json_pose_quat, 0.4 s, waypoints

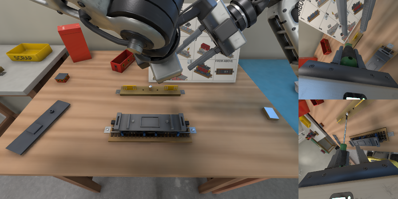R 431 -100 208, -8 71 -70, -37 -67 -64, 46. L 407 -36 204, 67 -18 -72, -73 -34 -60, 32. Base. Head 0 48. Camera 119 0 387, 67 0 -74, 0 -100 0
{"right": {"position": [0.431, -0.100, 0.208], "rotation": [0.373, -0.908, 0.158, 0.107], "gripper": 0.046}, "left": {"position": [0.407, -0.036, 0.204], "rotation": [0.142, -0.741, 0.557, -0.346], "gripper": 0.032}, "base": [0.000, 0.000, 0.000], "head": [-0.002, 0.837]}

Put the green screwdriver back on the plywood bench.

{"right": {"position": [0.445, -0.083, 0.220], "rotation": [0.360, -0.873, 0.285, 0.163]}, "left": {"position": [0.415, -0.033, 0.202], "rotation": [0.063, -0.838, 0.357, -0.407], "gripper": 0.022}}
